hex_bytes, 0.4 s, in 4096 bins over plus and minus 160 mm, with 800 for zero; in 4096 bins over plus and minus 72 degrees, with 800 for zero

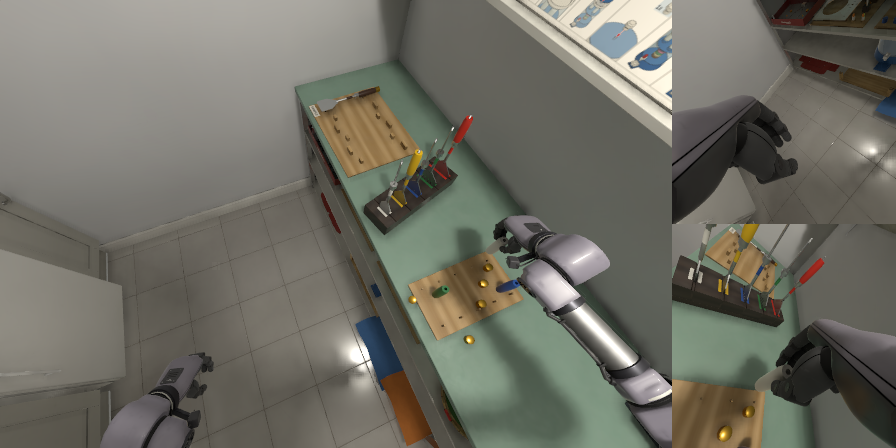R 444 646 261, 13 99 4, -1 -3 100, 18, tips 15 29 124, 22 63 125, 5 62 125, -12 43 56, -28 40 51. L -339 779 -64, 3 98 -21, 7 -21 -98, 26, tips 15 -26 124, 22 -68 126, 5 -68 126, -11 -40 66, -27 -38 59. Base. Camera 851, 0 90 44, 100 0 0

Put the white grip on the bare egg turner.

808B3E5F881E850748F6D800800800800800800800800800800800800800800800800800800800800800B8D800800800800800800800800800800800800800800800800800800
